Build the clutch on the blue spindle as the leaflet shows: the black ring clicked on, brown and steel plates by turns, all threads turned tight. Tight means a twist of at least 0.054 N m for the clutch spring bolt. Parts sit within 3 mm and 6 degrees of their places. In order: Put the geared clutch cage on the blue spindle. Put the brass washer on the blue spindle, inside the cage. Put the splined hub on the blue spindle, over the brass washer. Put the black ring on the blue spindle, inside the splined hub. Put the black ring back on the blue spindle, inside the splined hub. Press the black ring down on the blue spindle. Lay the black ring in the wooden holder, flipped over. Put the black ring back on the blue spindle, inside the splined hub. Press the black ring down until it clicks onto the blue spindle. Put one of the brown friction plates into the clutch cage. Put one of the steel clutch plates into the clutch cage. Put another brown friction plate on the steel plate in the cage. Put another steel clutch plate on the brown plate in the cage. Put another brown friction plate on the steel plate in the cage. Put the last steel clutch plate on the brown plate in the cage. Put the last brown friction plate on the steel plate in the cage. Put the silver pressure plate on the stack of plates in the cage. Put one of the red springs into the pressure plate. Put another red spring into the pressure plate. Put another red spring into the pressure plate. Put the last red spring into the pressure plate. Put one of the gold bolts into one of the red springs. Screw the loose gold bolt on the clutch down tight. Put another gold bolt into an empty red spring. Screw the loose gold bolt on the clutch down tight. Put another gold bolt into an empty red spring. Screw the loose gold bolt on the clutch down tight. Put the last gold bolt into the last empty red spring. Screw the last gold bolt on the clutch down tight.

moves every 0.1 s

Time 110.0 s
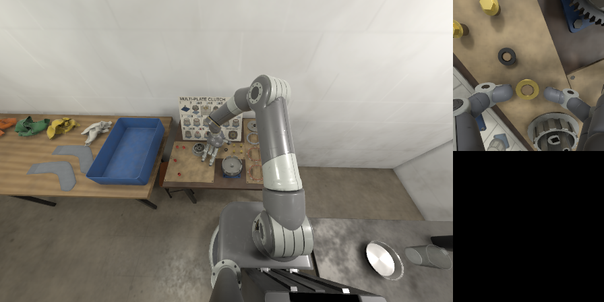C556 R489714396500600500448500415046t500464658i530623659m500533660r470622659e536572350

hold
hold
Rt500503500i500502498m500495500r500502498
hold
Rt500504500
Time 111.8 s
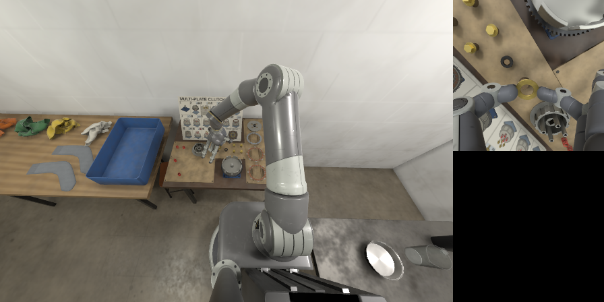C556 R493699390500600500435500424028t500472658i530610669m500523659r470612667e540558342

R526463459500533500500
R530476454499538500500i500503498r500495503
R531488454498539500500
R528496458498535500500i500503498r500497502
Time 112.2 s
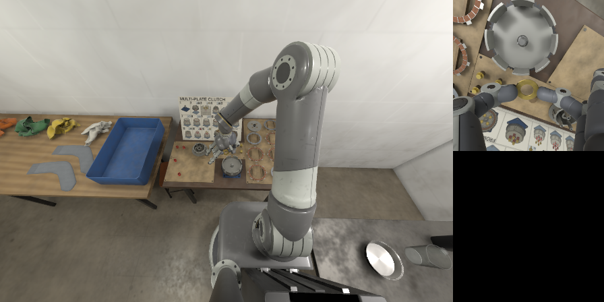C556 R505688371499600501405500470028t500472658i530609669m500523659r470606671e543540325

R523501466499528500500r500497502
R516503476499520499500
R509506486499512499500
R503509494
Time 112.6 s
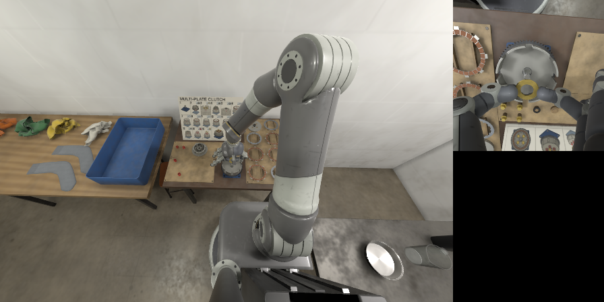C556 R513689360500600500400500502028t500472658i530611668m500523659r470604673e542535318

R501509498
hold
hold
hold
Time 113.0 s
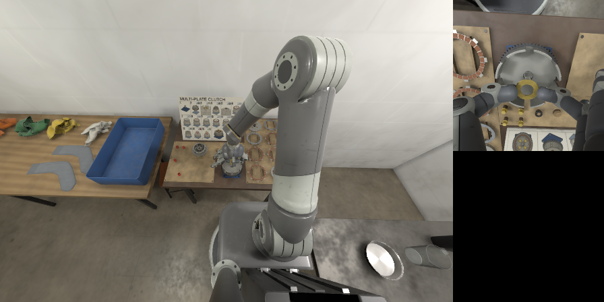C556 R513691359500600500400500503028t500472658i530611668m500523659r470603673e541536320

R499506500
R499512500
R499514500
R500513500
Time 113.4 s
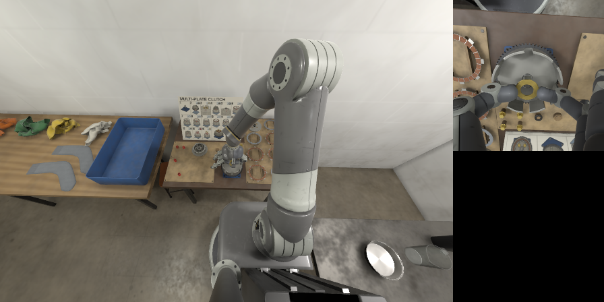C556 R513696359500600500400500503028t500472658i530611668m500523659r470603673e540539323

R500510500
R500507500
R500504500
R500502500
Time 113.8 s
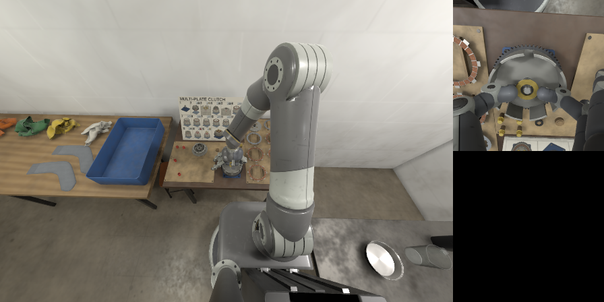C556 R513699359500600500400500502028t500472658i530611668m500523659r470603673e539541326

hold
hold
Rm500497499r500500499
Rt500501500m500499500r500500499
Rt500499500m500501500r500501500
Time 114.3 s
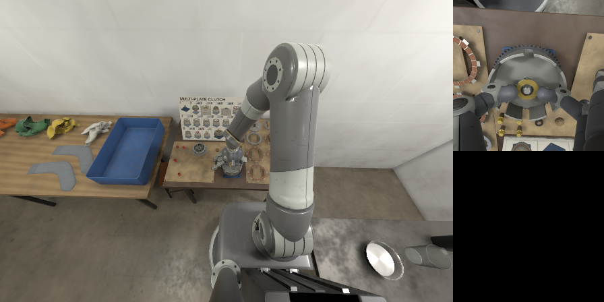C556 R512699359500600500400500502028t500472658i530611668m500523660r470603672e538541326

Rt500497500m500502500r500501500
Rt500496500m500504500
Rt500496500
hold
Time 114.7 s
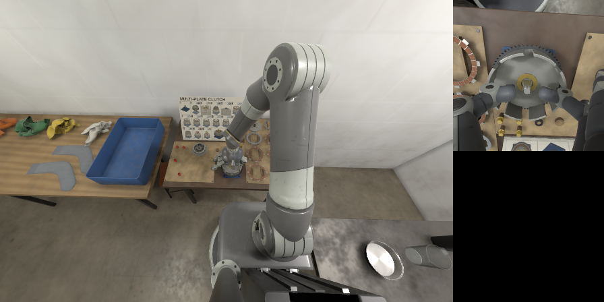C556 R512699359500600500400500502034t500469658i530611668m500526660r470604673e538541326

Rt500497500
hold
R500498500
R500494500t500498501
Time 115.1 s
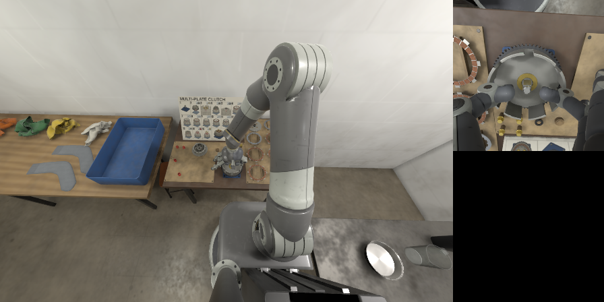C556 R512699359500600500400500502037t500467658i530611668m500527660r470604673e538541325

R500488500t500500501i500504497m500501500r500506496
R501483500t500502500i500507494r500513491
R501481500i500510492m500501500r500514490
R500483500m500501500r500514490
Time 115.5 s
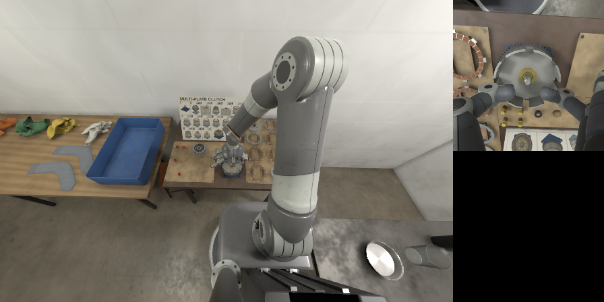C556 R513691360500600500400500502036t500468658i530615665m500528660r470616664e541537320

R500487500i500509493r500510492
R500492499i500508493
R500496500i500505496r500503497
Ri500503497
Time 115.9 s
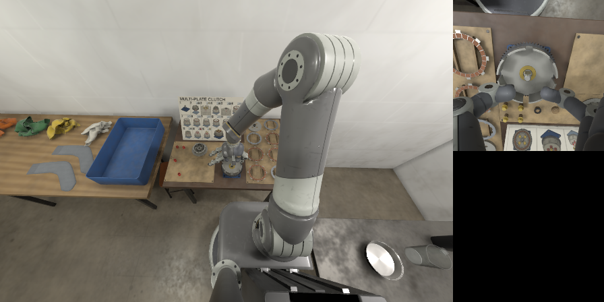C556 R513688359500600500400500502037t500469658i530624658m500528660r470624658e542535317

Rr500501499
Ri500502498
hold
Rt500494508i500499500m500507507r500495504
Rt500477518i500490508m500526518r500485512
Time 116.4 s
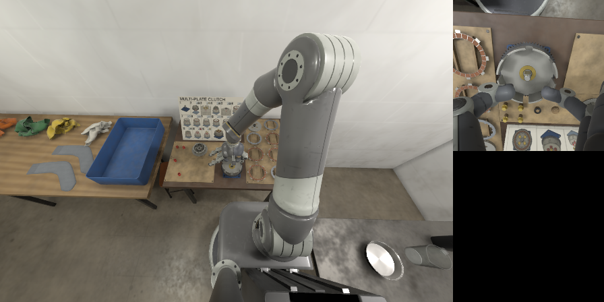C556 R513688359500600500400500502044t500466662i530619662m500533664r470622659e542535317

Rt500457520i500478515m500548519r500474518
Rt500448511i500480512m500552510r500472517
Rt500464503i500487507r500479511
Rt500477497
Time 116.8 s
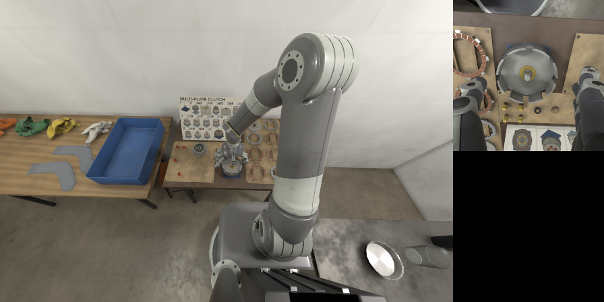C556 R513688359500600500400500502151t500414678i530592679m500588679r470593677e542535317

Rt500490497m500504498
Rt500495498m500501499
Rt500502499i500496498m500497499r500495500
R498497501t500511499i500488498m500488500r500488500
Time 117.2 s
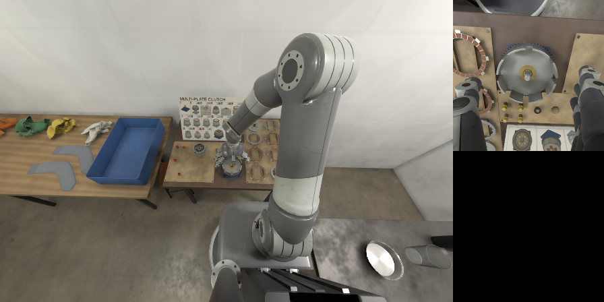C556 R512688359500600500400500503152t500410676i530587681m500587678r470587679e542535317

R496495503500499500500m500488500r500489500
R492496505500497500500t500510499m500489499r500490499
R489498508500495500500t500508500i500491499m500489500r500490500
R485500511500494500500t500507500i500489500m500488500r500489500
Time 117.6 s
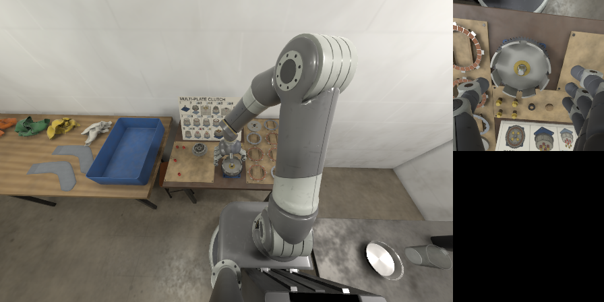C556 R508686362500600500400500497125t500423676i530574678m500571678r470573678e542535318

R481500514500492500500t500507500i500489500m500487500r500489500
R476500517500490500500t500507500i500489500m500488500r500489500
R472500519500489501500t500507500i500489500m500488500r500489500
R469500522500488501500t500508500i500489500m500488500r500489500
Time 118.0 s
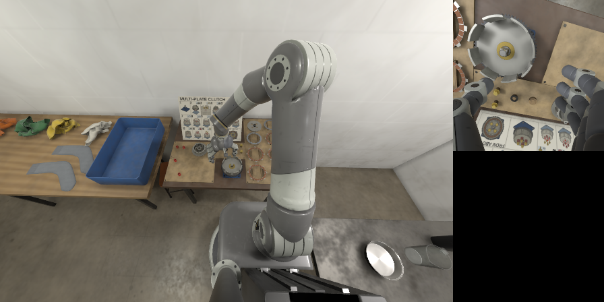C556 R497687370500600499402500481103t500430676i530560678m500556678r470559678e539539324

R468500523500486500500t500509500i500489500m500490500r500489500
R467500523501484500500t500510500i500489500m500495500r500490500
R466500524501484500500t500510500i500495500m500497500r500495500
R467500523500484500500t500511500i500496500m500498500r500496500
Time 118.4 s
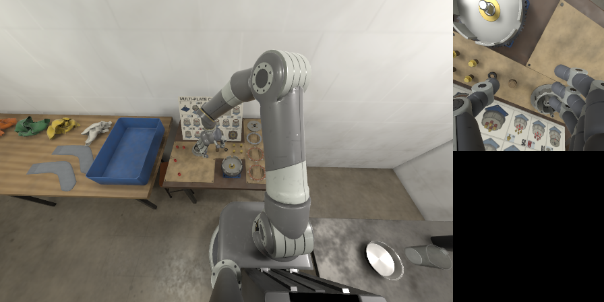C556 R482687381500600499409500458085t500441676i530550678m500549678r470549678e533547332

R467500523500484501500t500511500r500498500
R468500523501486501500t500500499m500498500
R469500522501488500500t500502500i500496500m500497500r500497500
R472500519501489500500i500499500m500499500r500499500
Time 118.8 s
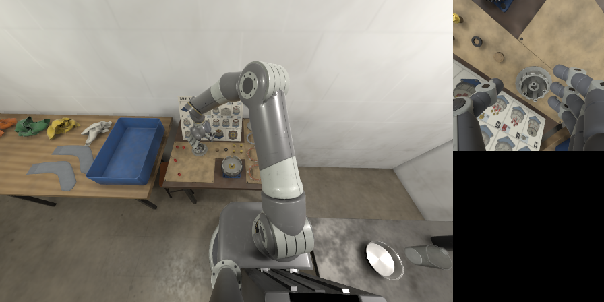C556 R468687391500600499420500440078t500446676i530547678m500547678r470547678e527556339

R476500516501490500500t500505500i500499500m500499500r500499500
R481501514501492501500t500503500i500501500m500501500r500501500
R484504511500494501500i500500499m500499500r500500499
R489513508500496500500t500502500i500501500m500501500r500501500
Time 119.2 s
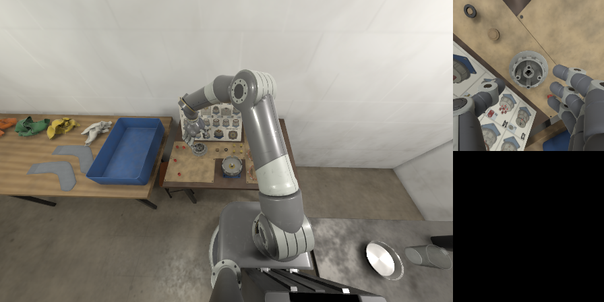C556 R460688396500600499427499431074t500449676i530547678m500547678r470547678e522563343

R493521505500497500500
R496521503
R499515501
R500507500
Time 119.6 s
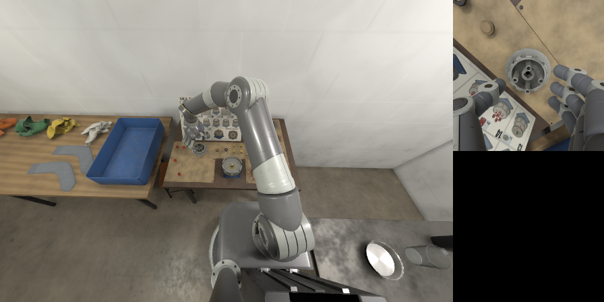C556 R459696397500600499429499430074t500450676i530548678m500547678r470548678e520569346

hold
hold
hold
R500504500501499500500
R500509500
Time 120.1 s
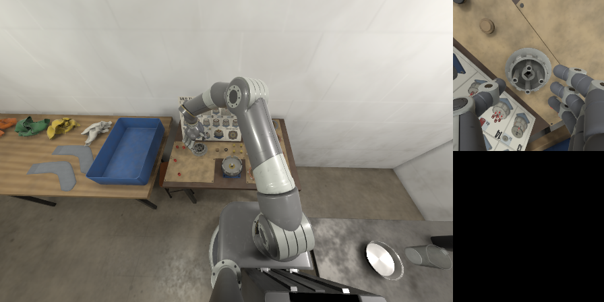C556 R458697398500600500429500429074t500450676i530548678m500547678r470548678e519570346

R500512499500500500500
R500513500
R501512500
R501509500
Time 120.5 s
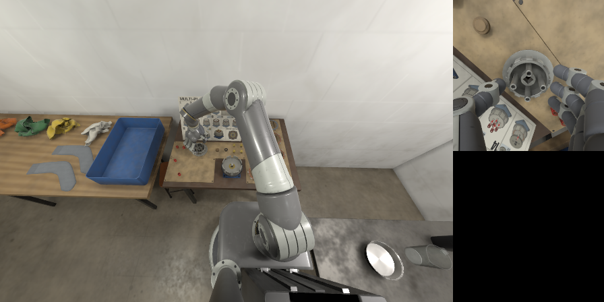C556 R459703398500600500429500430074t500450676i530548678m500547678r470548678e518573347

R500505500
hold
R500500500
hold
Rt500504500i500496500m500496500r500496500
Rt500505500i500495500m500495500r500495500
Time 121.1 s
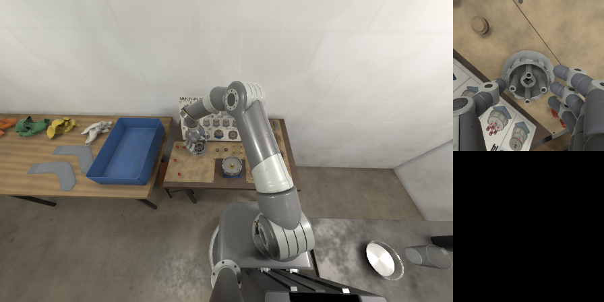C556 R459704398500600500429500430073t500451676i530547678m500547678r470547678e518574347

Rt500505500i500495500m500495500r500495500
Rt500505500i500495500m500495500r500495500
Rt500505500i500495500m500495500r500495500
Rt500505500i500495500m500495500r500495500
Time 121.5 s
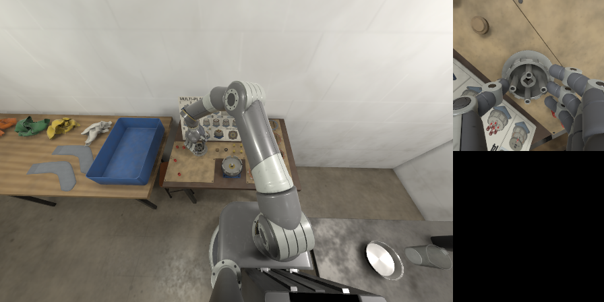C556 R459704398500600500429500430060t500457676i530540678m500540678r470540678e518574347

Rt500505500i500495500m500495500r500495500
Rt500501500i500494500m500500499r500494500
Ri500494500m500501500r500494500
Ri500494500r500494500
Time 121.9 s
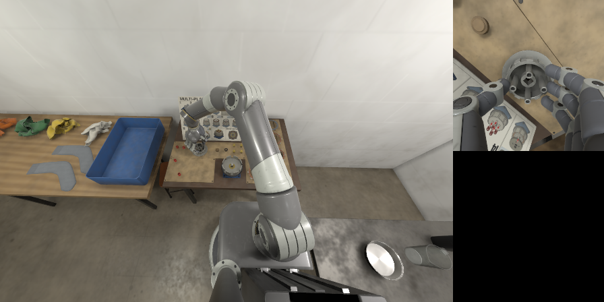C556 R459704398500600500429500430060t500458676i530534678m500540678r470534678e518574347

Ri500494499r500494499
Ri500494500r500494500
Ri500495500r500495500
Ri500495500r500495500
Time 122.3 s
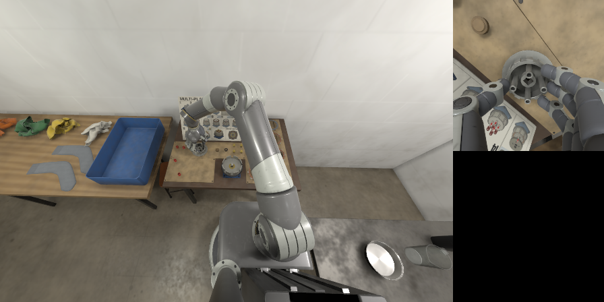C556 R459704398500600500429500430060t500458676i530527678m500541678r470527678e518574347

Ri500495500r500495500
Ri500495500r500495500
Ri500495500r500495500
Ri500495500r500495500
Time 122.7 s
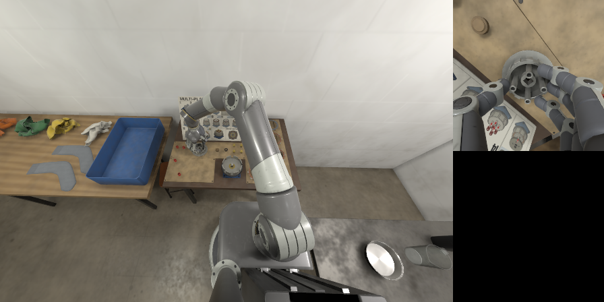C556 R459704398500600500429500430060t500458676i530521678m500541678r470521678e518574347

Ri500495500r500495500
Ri500495500r500495500
Ri500495500r500495500
Ri500495500r500495500
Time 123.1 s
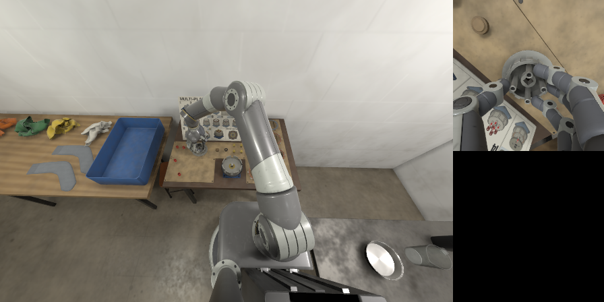C556 R459704398500600500429500430060t500458676i530516678m500541678r470516678e518574347

Ri500495500r500495500
Ri500495500r500495500
Ri500498500r500499500
Rt500506499i500498499m500497500r500498499
Rt500511498i500497498m500495499r500496498
Rt500514497i500495497m500494499r500494497
R500499500
R500492500t500513497i500494498m500494499r500493497
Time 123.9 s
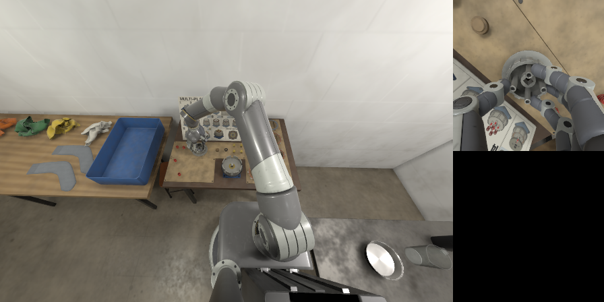C556 R459704398500600500429500430057t500459676i530513678m500539678r470513678e518574347

R502483498
R510469493
R520458486
R533454478
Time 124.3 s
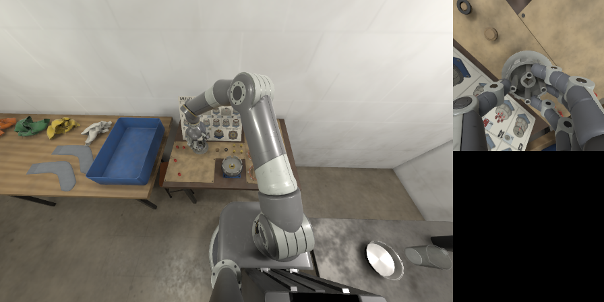C556 R463692394500600501429500429056t500459676i530513678m500539678r470513678e523563343

R543460470
R551473465499501500500
R554485462
R555494462499501499500
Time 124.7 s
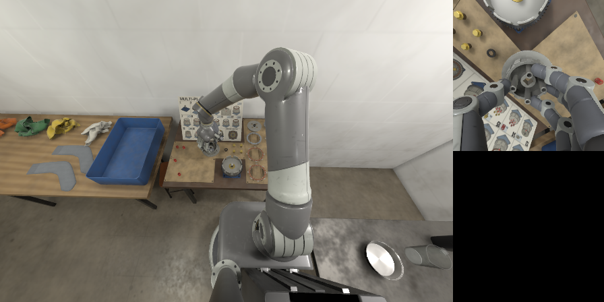C556 R484679380499600501428500430056t500459676i530513678m500539678r470513678e538544329

R554499462499501499500
R551500464
R547500467499501500500
R536501474
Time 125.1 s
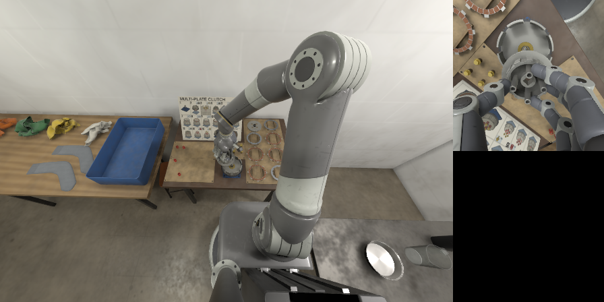C556 R506679364499600501427500431056t500459676i530513678m500539678r470513678e548534316

R524503483
R512507492
R504509498
R501506499
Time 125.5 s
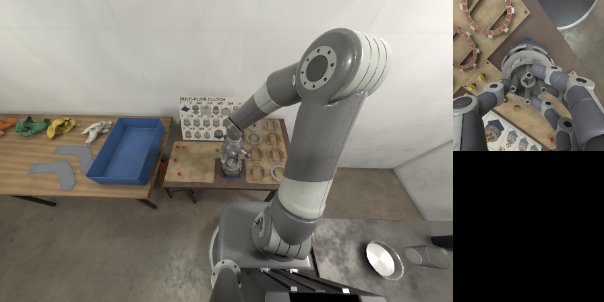C556 R513682359499600500427500431056t500459676i530513678m500539678r470513678e550533314

hold
R500499500500500499500
hold
hold
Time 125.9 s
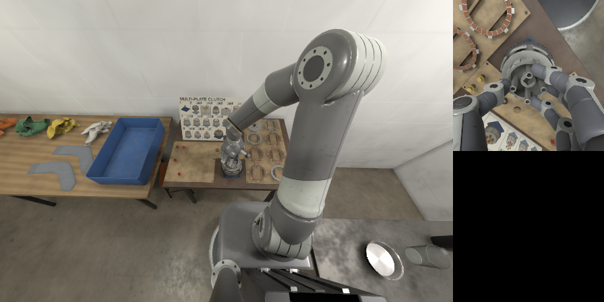C556 R513683359500600500427500431056t500460676i530513678m500539678r470513678e550533315

R501503500499500501500
R502507500
R502509500
R500509500500500501500
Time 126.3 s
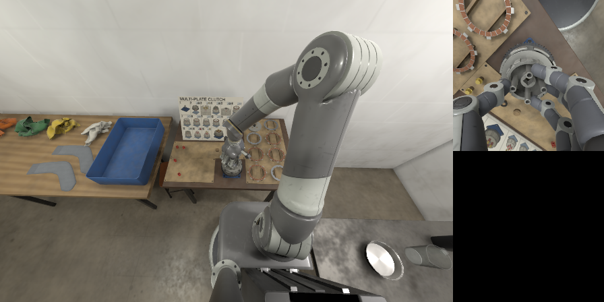C556 R513685359499600499427499431056t500459676i530513678m500539678r470513678e550535317

R499508499
R500508500
R500507500
R500506500
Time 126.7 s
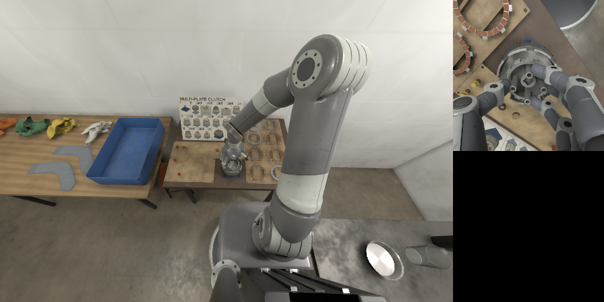C556 R513689359498600499427498431056t500459676i530513678m500539678r470513678e550537320

R500504500
R500503500
R500503500
R501502500
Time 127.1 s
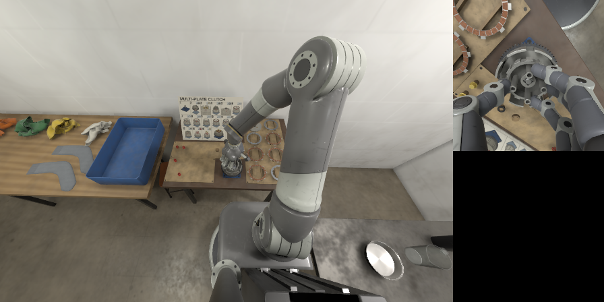C556 R513691359498600499427498431056t500459676i530513678m500539678r470513678e549538322

hold
hold
hold
hold
R500500500t500506499i500496499m500497500r500496499
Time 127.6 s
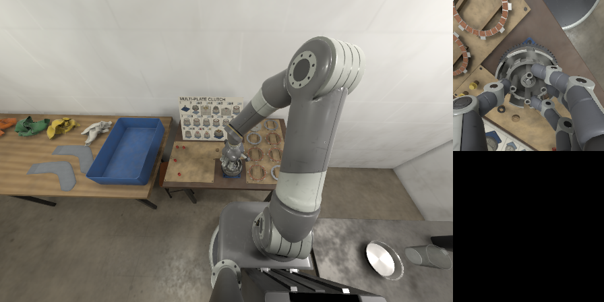C556 R513692359498600499427498431056t500460676i530513678m500539678r470513678e549538322

Rt500499500i500499500m500499500r500499500
Rt500498500i500502500m500501500r500502500
Rt500497500i500503500m500503500r500503500
Rt500497500i500504500m500504500r500504500
Rt500493500i500512500m500508500r500512500
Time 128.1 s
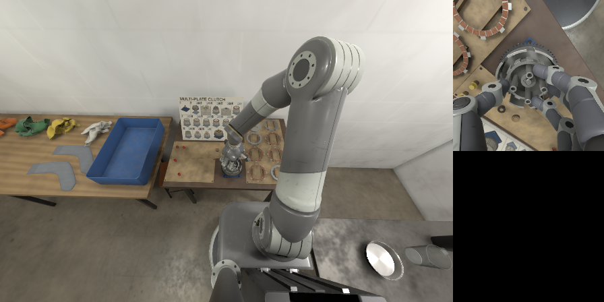C556 R513692359498600499427498431063t500456676i530516678m500543678r470517679e549538322

Rt500489500i500523500m500511500r500523500
Rt500493500i500524500m500507500r500525500
Rt500498500i500519500m500501500
Rt500503500m500496500r500510499
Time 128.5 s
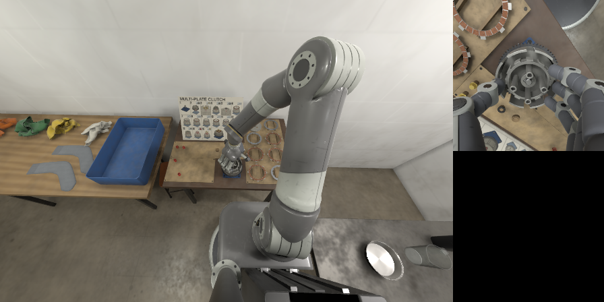C556 R513692359498600499427498431078t500449676i530541679m500550678r470542679e549538322

R500498499t500505500m500494500
R500494499t500504500
R500489500
R500483500500500499500
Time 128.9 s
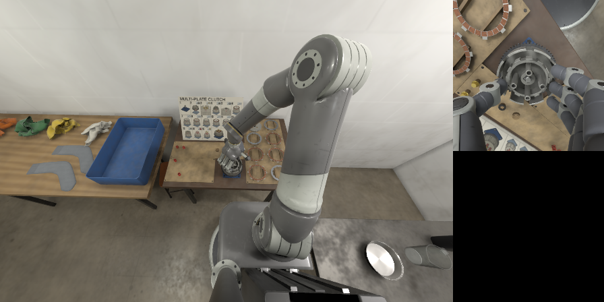C556 R513688359499600499427498431069t500453676i530544679m500545678r470545678e550537320

R500482500
R500487500501500499500
R500493500
hold
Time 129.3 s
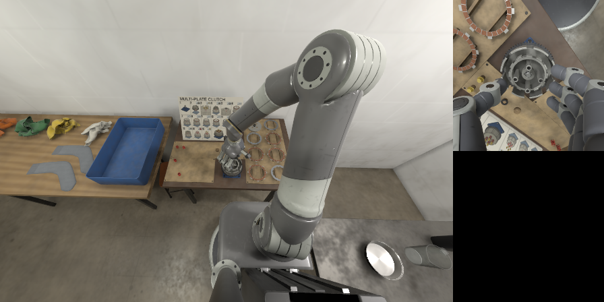C556 R513683359500600500427500431069t500453676i530544679m500545678r470545678e550533315

hold
hold
Rt500498501i500505500m500502501r500504501
Rt500487504i500519501m500513503r500520502
Rt500470504i500554495m500529503r500545499
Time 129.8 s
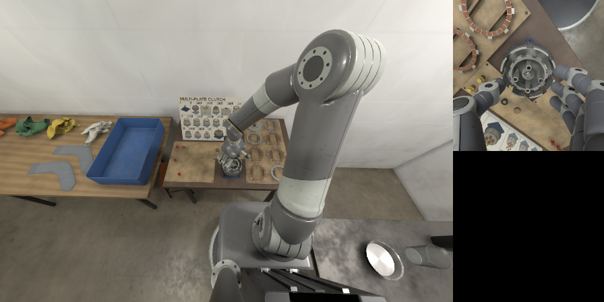C556 R513683359500600500427500431083t500446678i530556680m500553681r470557680e550533315

Rt500460500i500560489m500539500r500564486
Rt500470498i500557478m500532497r500551482
Rt500484497i500528485m500518496r500534481
Rt500490496i500515490r500517487
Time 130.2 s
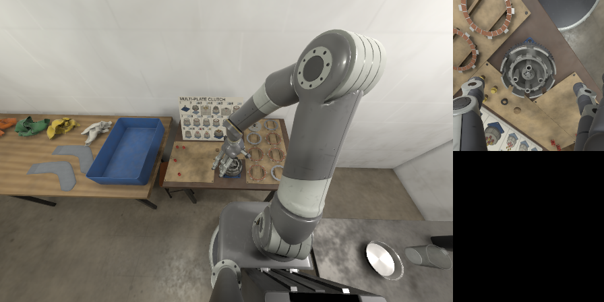C556 R513683359500600500427500431152t500413678i530618662m500589679r470618662e550533315

Rt500494498i500508494
Rt500495498r500504496
R500498500t500506499m500492500
R500495501t500512500m500488500
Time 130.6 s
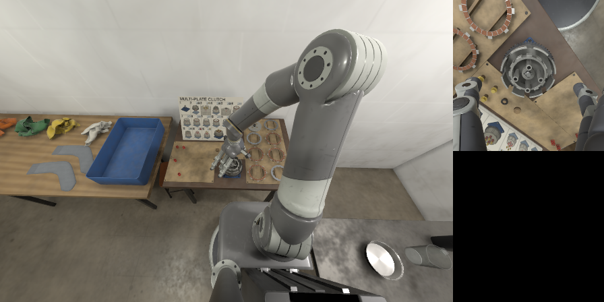C556 R513683359500600500427500431150t500412677i530623658m500585679r470624657e550533315

R500495501m500489499r500501500
R500497502t500509499m500490499
R499499503500499500500t500508499m500489499
R499500504t500507499m500488500
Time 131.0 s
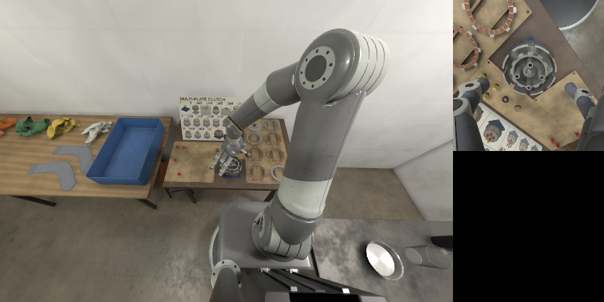C556 R513681360500600500428500431123t500424676i530623658m500570678r470625657e550533314

R498500505t500507499m500487500
R498500507500499500500t500507500m500487500
R498500508t500508500m500487500
R498500508500499500500t500508500m500487500
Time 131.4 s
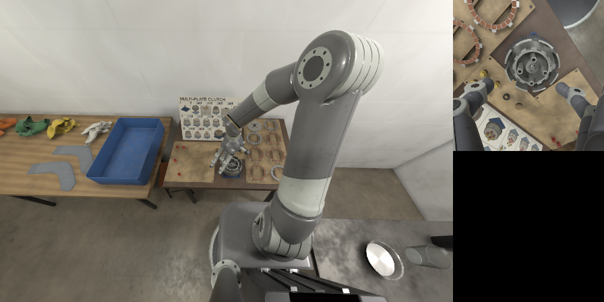C556 R512682363500600500429500430100t500432676i530623658m500555678r470625657e550534316

R498500509500499500500t500509500m500487497
R498500510500498500500t500509500m500488491
R497500511t500510500m500487484
R497500512500499500500t500510500m500488486
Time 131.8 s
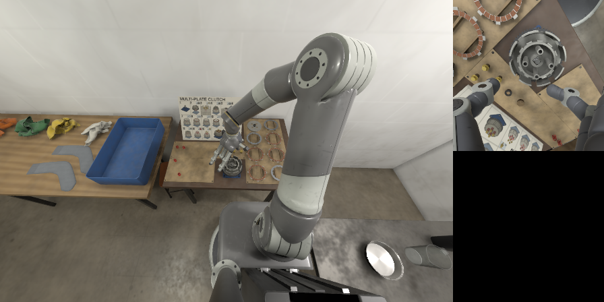C556 R511682368500600500430500428072t500442676i530623658m500537666r470625657e551536319

R497500512500498500500t500510500m500489491
R497500514t500510497m500491497
R496500515500498500500t500512491m500496499
R496500516500498500500t500512487m500497500
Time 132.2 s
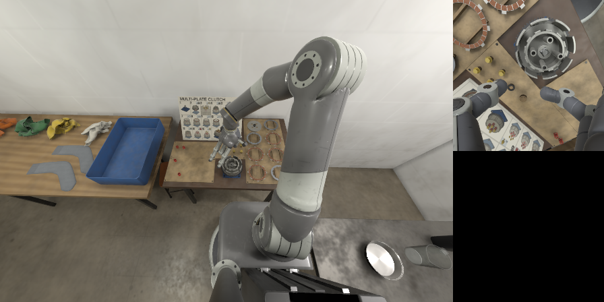C556 R509682375500600500432500426049t500455671i530623658m500528660r470625657e551539323

R496500516501498500500t500512485
R496500515501497500500t500511489
R496500515t500509494m500499500
R496500516500498500500t500507499
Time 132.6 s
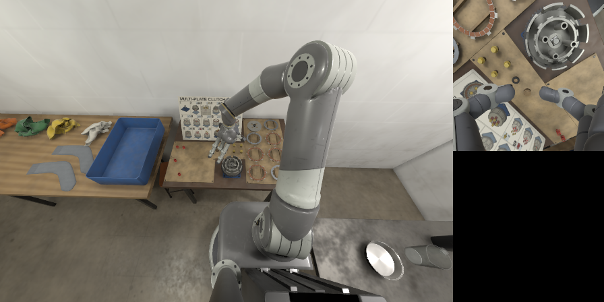C556 R508682381500600500435500424035t500469657i530623658m500526660r470625657e550542326

R496500515500498500500t500495505i500501499m500497499
R496500514500498500500t500502501i500502498m500499500
R497500513500498500500
R497500512m500501500
